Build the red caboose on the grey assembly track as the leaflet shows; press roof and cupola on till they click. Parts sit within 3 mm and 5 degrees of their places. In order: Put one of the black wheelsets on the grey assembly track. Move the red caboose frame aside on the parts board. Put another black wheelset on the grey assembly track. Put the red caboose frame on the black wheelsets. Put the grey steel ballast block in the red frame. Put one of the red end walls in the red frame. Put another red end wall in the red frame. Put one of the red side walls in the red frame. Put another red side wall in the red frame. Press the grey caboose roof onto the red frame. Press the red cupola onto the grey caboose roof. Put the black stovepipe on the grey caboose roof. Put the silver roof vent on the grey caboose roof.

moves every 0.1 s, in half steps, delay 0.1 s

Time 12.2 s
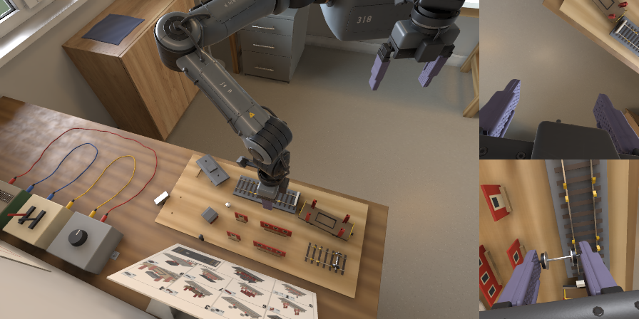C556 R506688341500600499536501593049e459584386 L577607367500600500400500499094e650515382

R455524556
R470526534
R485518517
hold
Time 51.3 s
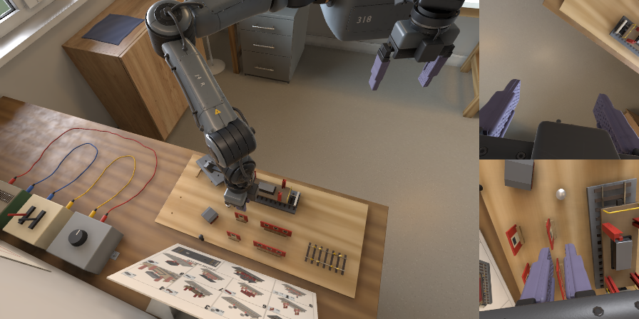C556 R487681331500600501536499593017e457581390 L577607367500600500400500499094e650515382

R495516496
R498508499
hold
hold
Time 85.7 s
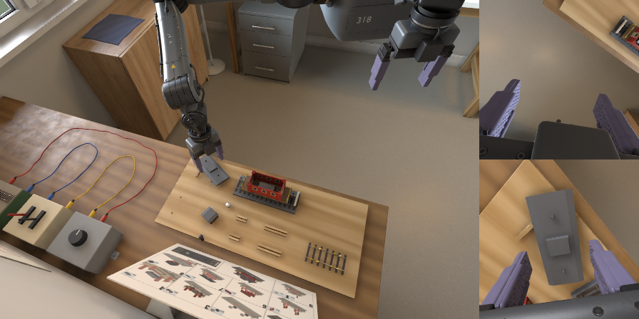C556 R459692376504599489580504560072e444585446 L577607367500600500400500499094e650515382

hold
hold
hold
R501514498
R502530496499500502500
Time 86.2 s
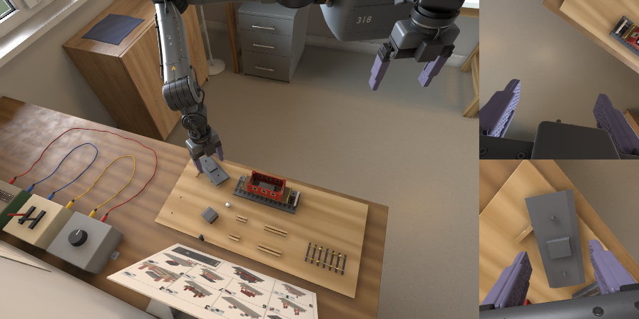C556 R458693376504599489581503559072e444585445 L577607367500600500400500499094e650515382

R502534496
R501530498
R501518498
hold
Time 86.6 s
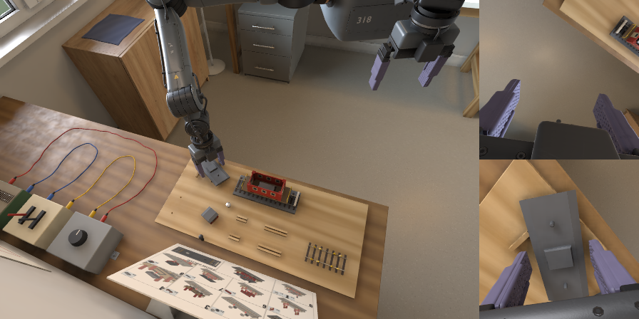C556 R459700376503599489581504559072e444585440 L577607367500600500400500499094e650515382

hold
R500498500500500500460
R500500500500500500460
R500500500500500500460
hold
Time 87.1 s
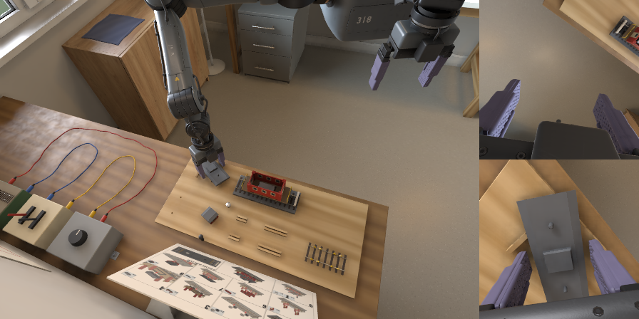C556 R459701376503599489581504559072e444585440 L577607367500600500400500499094e650515382

hold
R500500500500500500460
R500500500500500500490
R500500500500500500490
R500500500500500500490
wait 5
R504472497500498500500
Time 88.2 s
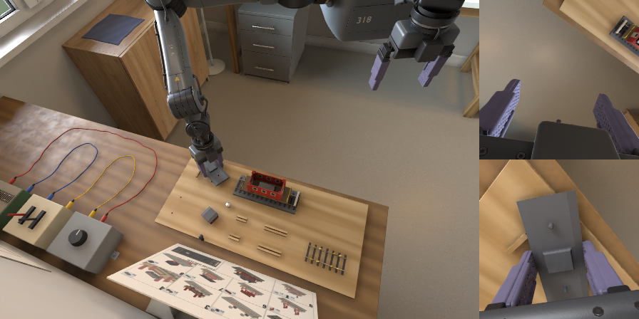C556 R459701376503599489581504559057e444585440 L577607367500600500400500499094e650515382

R510442494500496500500
R530428483502490501500
R556426472504480502500
R573434460505474503500
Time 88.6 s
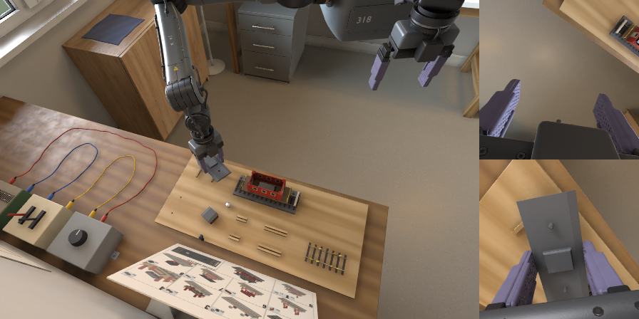C556 R462690374503599489578504562057e444584443 L577607367500600500400500499094e650515382

R582446455507470503500
R590456452507468503500
R592464451507468503500
R592474451505466503500
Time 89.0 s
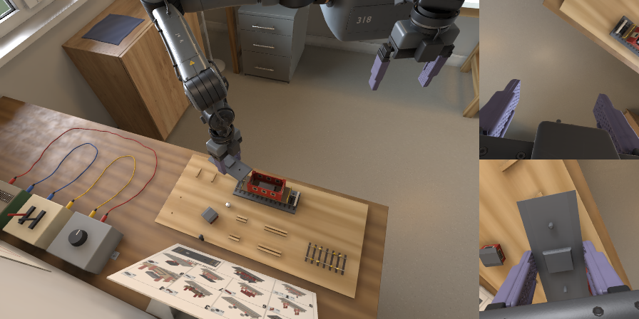C556 R480677364502600494562503578057e444583427 L577607367500600500400500499094e650515382

R592482451505466503500
R583496458505472503500e534488392
R567508463503476504500e536490411
R539514479502484501500
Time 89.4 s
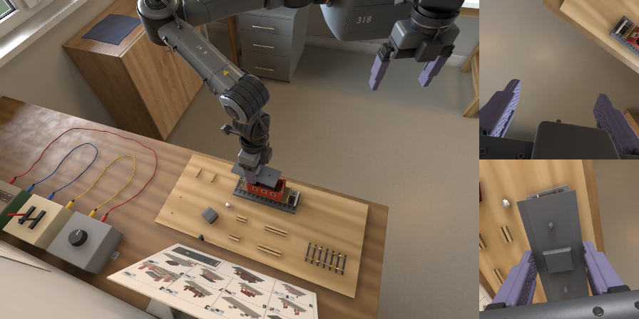C556 R500674353501600499542501591057e450580403 L577607367500600500400500499094e650515382

R518514491502494501500
R505508498
hold
hold
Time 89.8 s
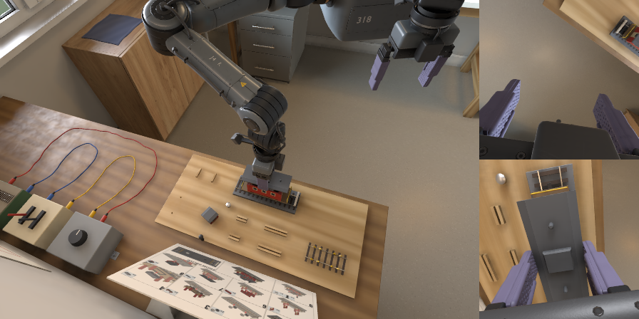C556 R505676350500600500535500594057e454580394 L577607367500600500400500499094e650515382

hold
hold
R498508499
R498516499
R500520500
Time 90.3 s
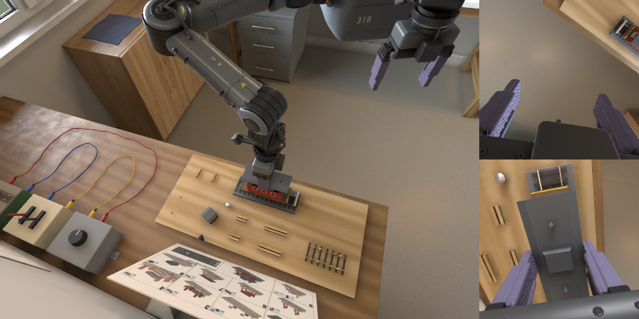C556 R505677350500600500535500594057e454581394 L577607367500600500400500499094e650515382

R500520500498500499500
R500518500
R500518500
R500518500
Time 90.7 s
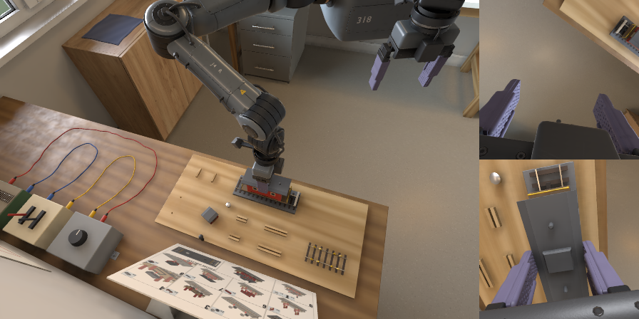C556 R505681350500600499535501594057e454582394 L577607367500600500400500499094e650515382

R500524500
hold
hold
R499514502
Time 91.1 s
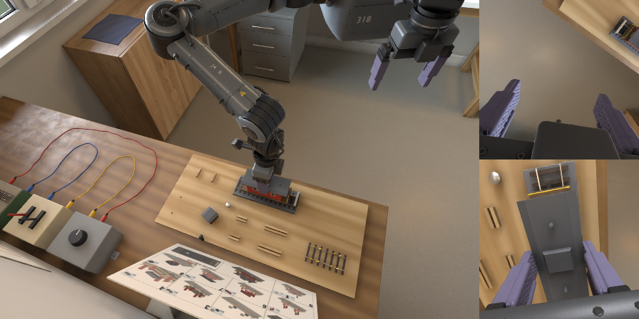C556 R505682350500600500535500594057e455582394 L577607367500600500400500499094e650515382

R499506502
R499500502
R499494502
hold
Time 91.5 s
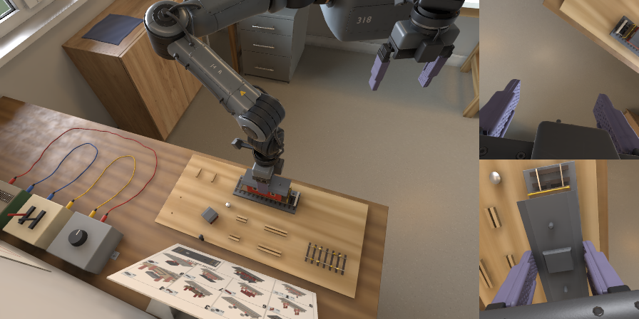C556 R505681350500600499535501594057e454583394 L577608367500600500400500499094e650515382

hold
hold
hold
hold
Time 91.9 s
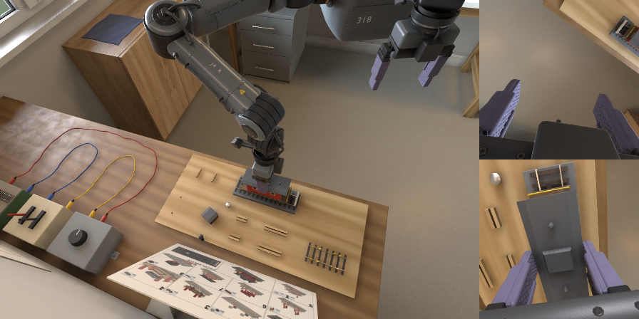C556 R505681350500600499535501594057e454582394 L577607367500600500400500499094e650515382

hold
R500500500500502500500
R502504501500504500510
hold
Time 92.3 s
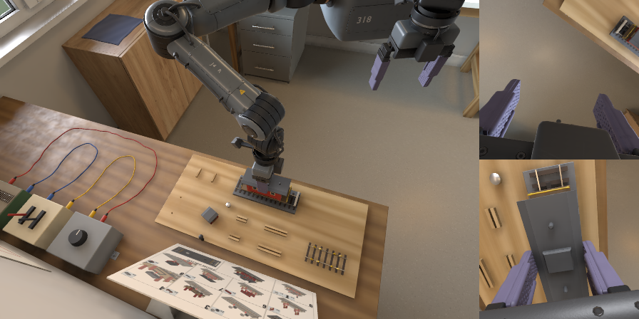C556 R505681350500600499535501593057e454582394 L577607367500600500400500499094e650515382

hold
hold
hold
hold
R497476501
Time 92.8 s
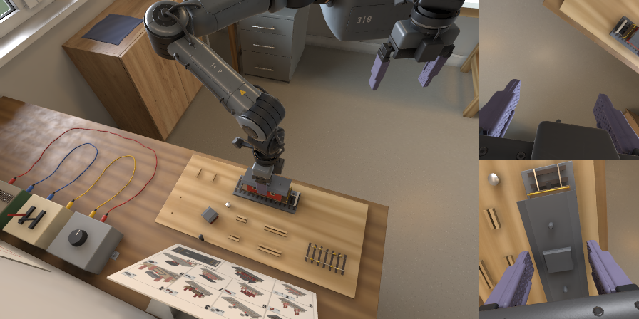C556 R505681351500600499536501593067e454583394 L577607367500600500400500499094e650515382

R494454499500496500500
R478456491500484500500
R463472484500472500500
R458486482500466500500
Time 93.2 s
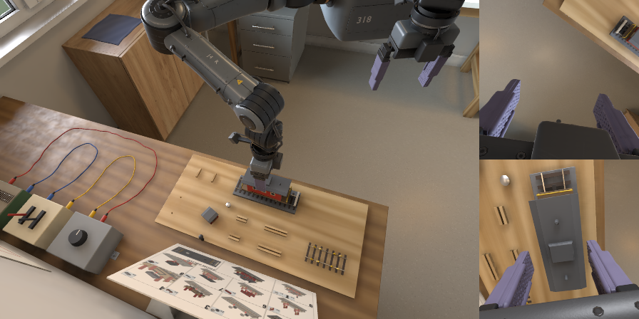C556 R503674350500600499531501595067e453580397 L577607367500600500400500499094e650515382

R454496480502464501489
R454504480500464500500e497492512
R454508480500466500500
R453510482499466502500
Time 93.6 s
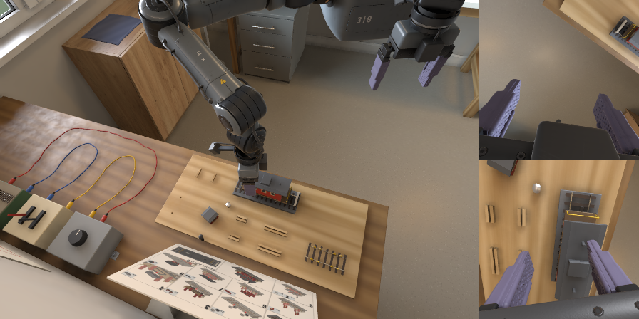C556 R493673346501600500504500600063e451579400 L577607367500600500400500499094e650515382

R454512480499464502500
R454514480500464500500
R454516480500464500500
R453518482500464500500
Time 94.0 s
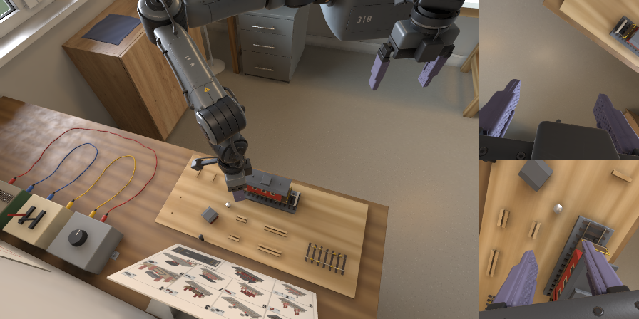C556 R482675341500600500477500597056e451579401 L577607367500600500400500499094e650515382

R454520480500464500500
R454524480499464502500
R454526480497464501500
R453532482498464499500
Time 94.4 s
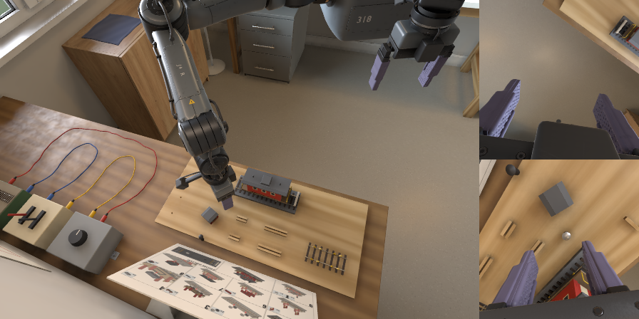C556 R472680337500600500451500587056e451580400 L577607367500600500400500499094e650515382

R454536480500466500500
R462542482499470502500
R470544488499476502500
R483536494500486500500e510508485
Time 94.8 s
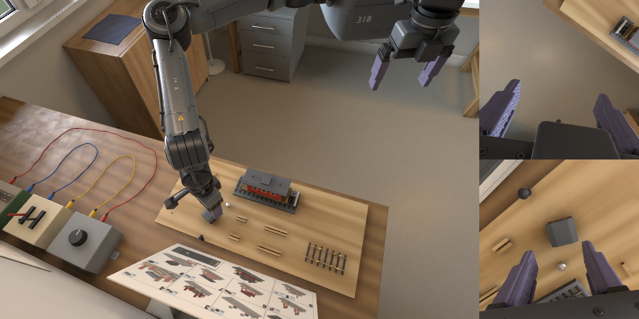C556 R462688333500600500430500572056e453583397 L577607367500600500400500499094e650515382

R493522497e506502487
R499508497
hold
hold
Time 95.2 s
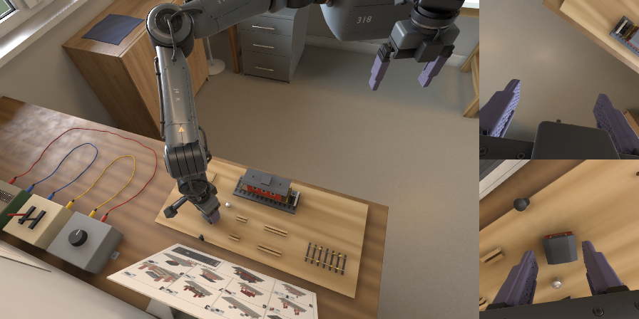C556 R460694332500600500426500567056e455584394 L577607367500600500400500499094e650515382

hold
R499512502
R499526502
R501528503
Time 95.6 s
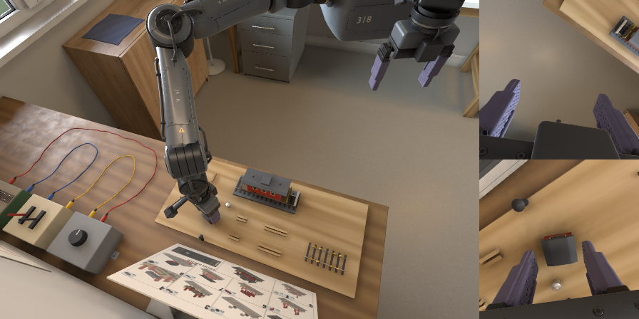C556 R460695332500600500426500567056e455584394 L577607367500600500400500499094e650515382

R501524503
R500514500
hold
hold
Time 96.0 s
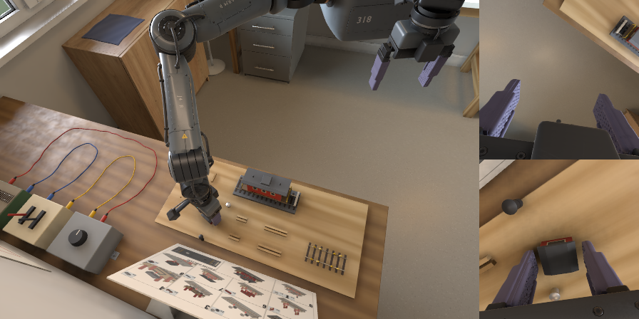C556 R460700332500600500426500567056e456587392 L577607367500600500400500499094e650515382

R500500500500500500460
R500500500500500500460
R500500500500500500460
hold
R499500502500500500460
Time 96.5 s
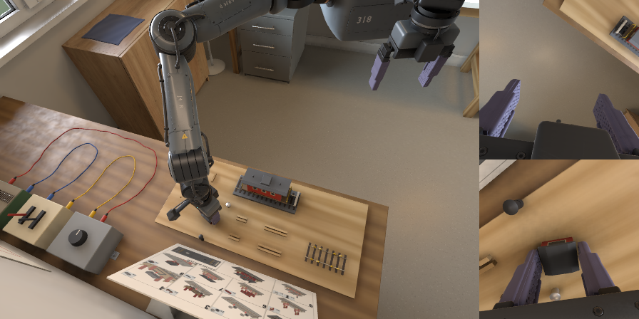C556 R460700332500600500426500567041e456587392 L577607367500600500400500499094e650515382

R499500502500500500490
R500500500500500500490
R501500498500500500490
hold
hold
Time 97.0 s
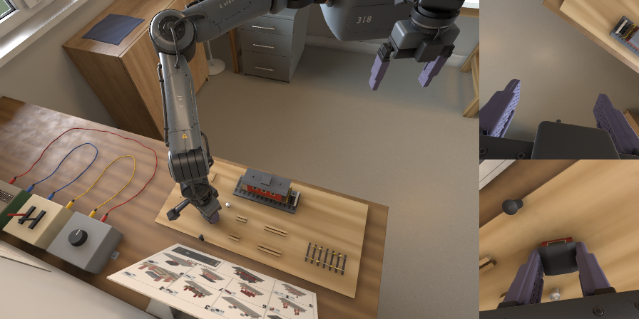C556 R460700332500600500426500567041e456587392 L577607367500600500400500499094e650515382

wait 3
R502472501500502500500
R507444503500506500500
R520430510500516500500
R537432516500528500500
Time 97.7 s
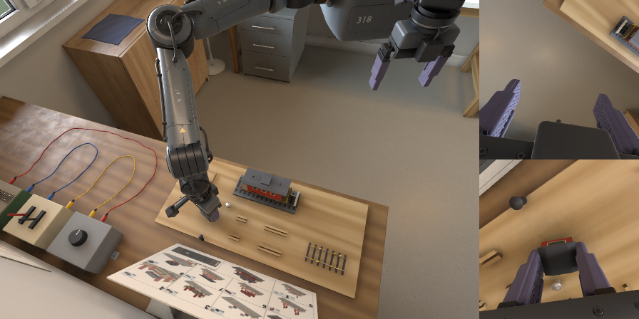C556 R460693333500600500427500569041e454584395 L577607367500600500400500499094e650515382

R546442520502534501500
R548454521503536499500
R547462518501536498500
R546468520500536500500
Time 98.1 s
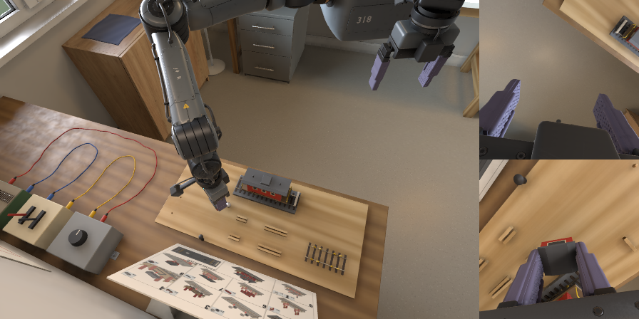C556 R470680337500600500446500584041e451581401 L577607367500600500400500499094e650515382

R549472519500536500500
R549476519501536498500e501488498 Le500500500
R546478520503536499500
R547480518500536500500
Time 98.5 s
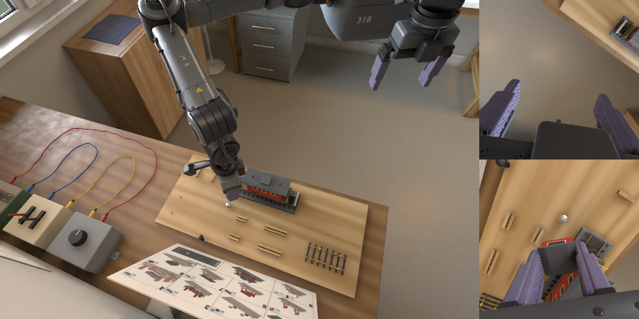C556 R480674341500600499472501596041e450579402 L577607367500600500400500499094e650515382

R549484519500536500500
R546484520501536498500
R547486518501536498500
R547490518502536501500
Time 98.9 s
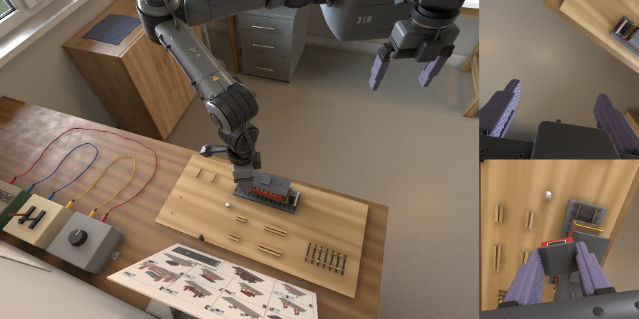C556 R491670345500600499500501600041e451578402 L577607367500600500400500499094e650515382

R547496518502536501500
R546502520501534498500
R536510517501528498500
R526516510500520500500
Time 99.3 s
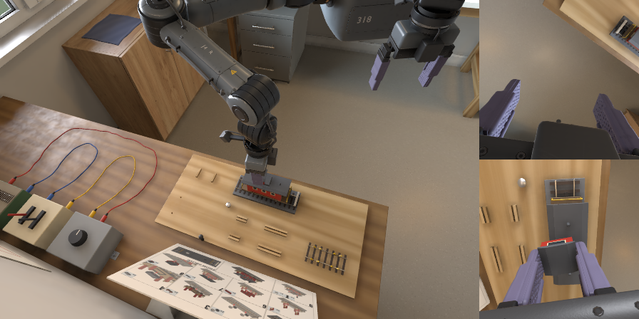C556 R501668349500600500527500596041e452578398 L577607367500600500400500499094e650515382

R513512504500512500500
hold
R500500500
hold
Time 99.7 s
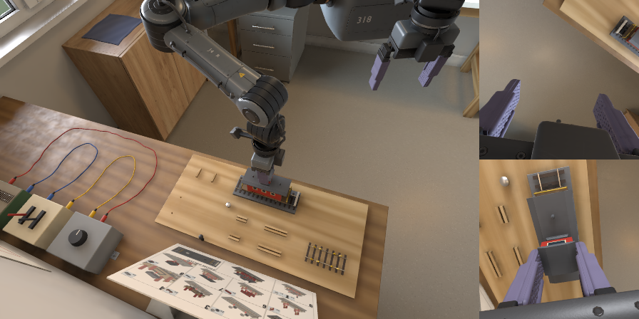C556 R505671351500600500537500593041e453579396 L577607367500600500400500499094e650515382

hold
R500508500
R500516500
R500520500498498499500
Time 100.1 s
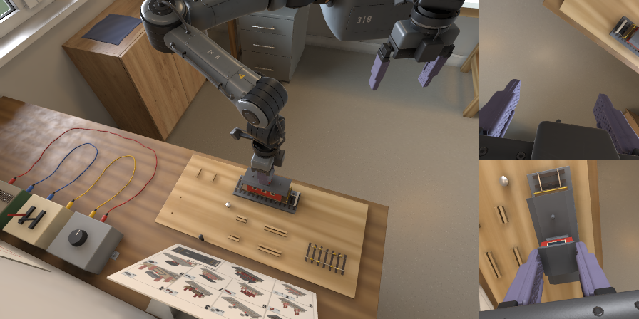C556 R505672351500600500536500593041e453579396 L577607367500600500400500499094e650515382

R501520498
R500520500
R500518500
R500516500
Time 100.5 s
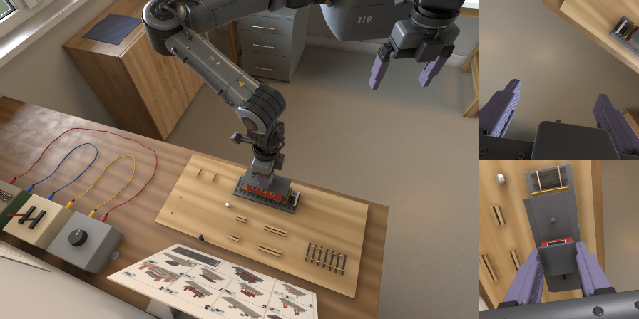C556 R505676350500600499536500593041e454581395 L577607367500600500400500499094e650515382

R502522501
hold
hold
R501512503e501498498
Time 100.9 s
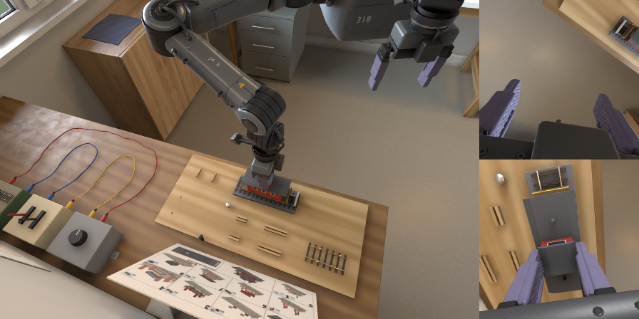C556 R505676350500600500536500593041e454581395 L577607367500600500400500499094e650515382

R501504503
R500500500
R500496500
hold
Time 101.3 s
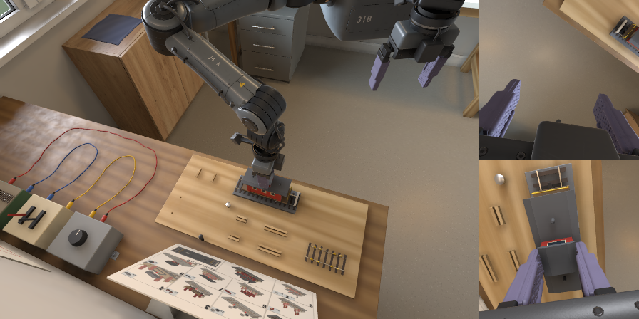C556 R505676350500600500536500593041e454581395 L577608367500600500400500499094e650515382

R500496500
hold
hold
R500500500
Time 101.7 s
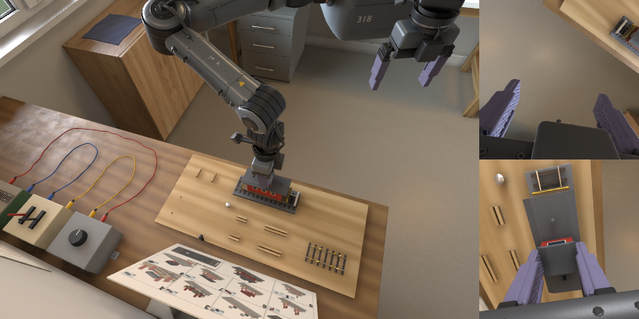C556 R505676351500600499536500593041e454580395 L577607367500600500400500499094e650515382

R500504500500502500510
hold
hold
hold
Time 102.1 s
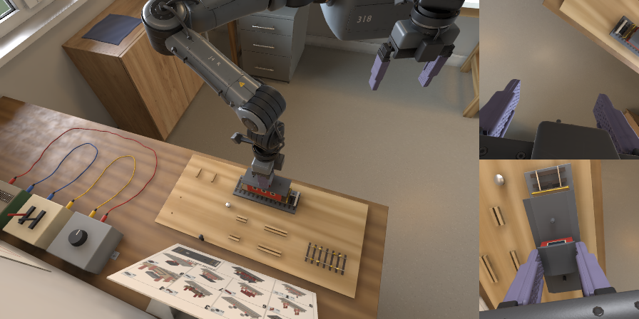C556 R505676351500600500536500593047e454581395 L577607367500600500400500499094e650515382

hold
hold
R498474499
R492452494500498500500
R462458473500488500500
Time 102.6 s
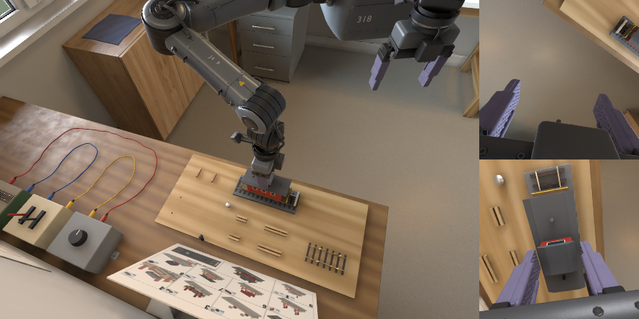C556 R505674351500600499536500593051e453580396 L577607367500600500400500499094e650515382

R435476451500480500477
R420494441500476500500
R417510438500474500500
R417520438500474500500e510496485
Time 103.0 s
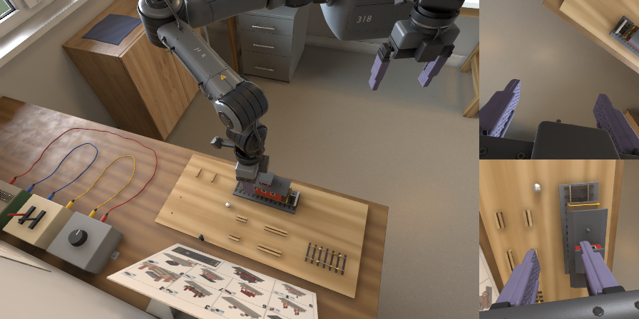C556 R492668341501600499524500597048e452578399 L577607367500600500400500499094e650515382

R417526438499474502500
R417532438499476502500
R420540441499476502500
R423546443499476502500
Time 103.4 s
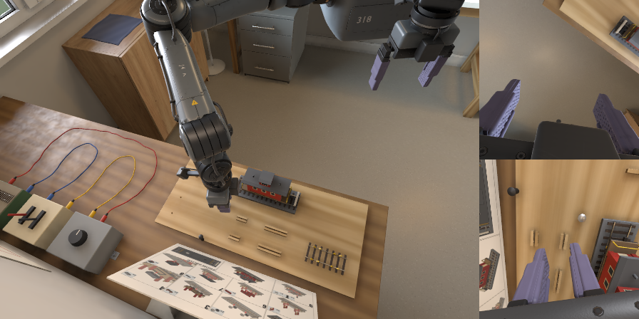C556 R473674328501600500504500600028e455579393 L577607367500600500400500499094e650515382

R427552445499478502500
R441556456499482502500
R459556469499488502500
R479544483497494501500
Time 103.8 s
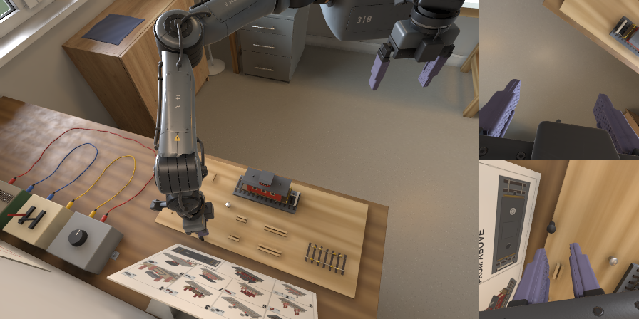C556 R458685316500600501488500599028e462584382 L577607367500600500400500499094e650515382

R493526492
R498512499
hold
hold
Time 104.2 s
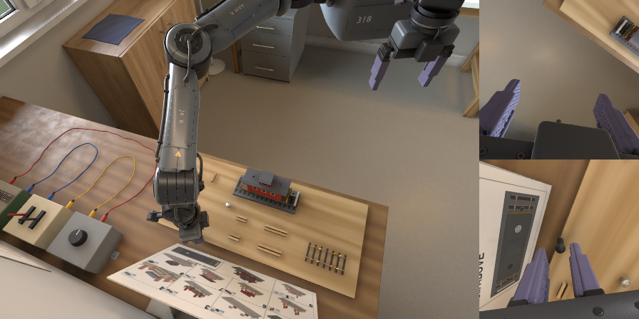C556 R455691314500600500485500599028e465587379 L577607367500600500400500499094e650515382

R500500500500498500500
hold
hold
R500514500
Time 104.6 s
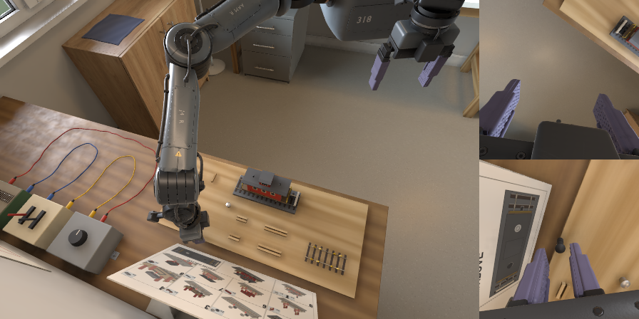C556 R455691314500600499484501599028e465587380 L577607367500600500400500499094e650515382

R499528502502502501500
R499530502
R500524500
R500514500
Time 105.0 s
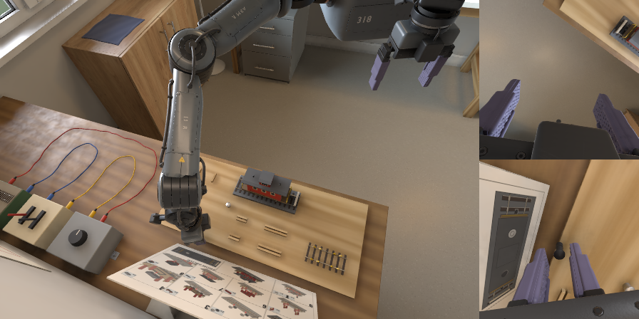C556 R455696314500600500485500599028e467590378 L577607367500600500400500499094e650515382

hold
hold
R500500500500500500472
R500500500
hold
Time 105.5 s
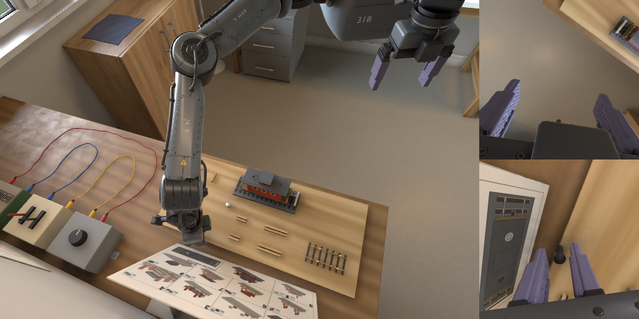C556 R455698314500600500485500599028e468591378 L577607367500600500400500499094e650515382

hold
hold
hold
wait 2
R500474500
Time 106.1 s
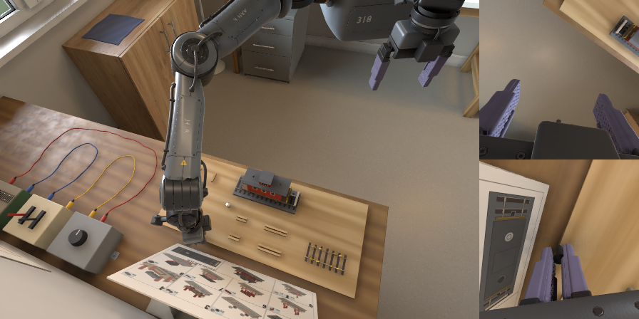C556 R455698314500600500485500599012e468591378 L577607367500600500400500499094e650515382

R505448503e481462515
R523432513500504500500e471452528
R547426527500506500500
R565432536500508500500
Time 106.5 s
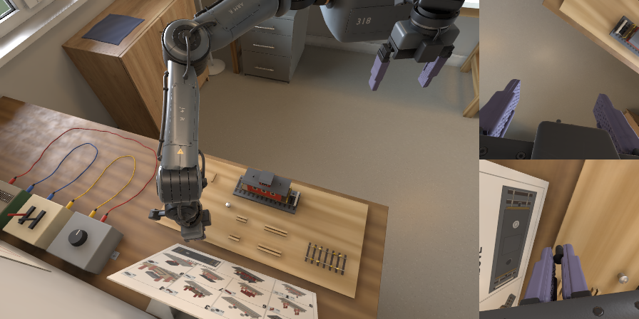C556 R457688316500600500486500599012e463585381 L577607367500600500400500499094e650516382

R577444542501510498500
R582454546501510498500
R586460548503510499500
R588466547503510499500
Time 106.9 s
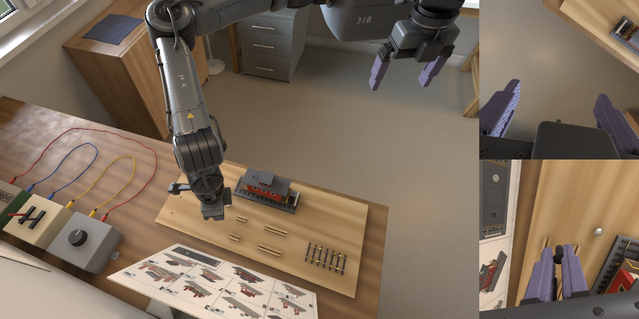C556 R473675324500600499493501600012e456579391 L577607367500600500400500499094e650515382

R590472548503512499500e498484504
R591476551503512499500e504478495
R592480549500510500500e507478490
R593488552500512500500
